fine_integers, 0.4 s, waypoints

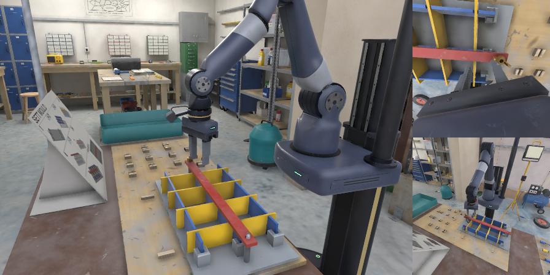R 469 8 108, 0 0 -100, 43 -90 0, 46. Base. Camera 664 752 434, -26 -91 -32, -96 28 1
46939,840,10776,30624,6916,-52,4587,0,0,0

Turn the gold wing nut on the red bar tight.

49955,-729,10737,30644,6949,-6,4582,-7,11,2
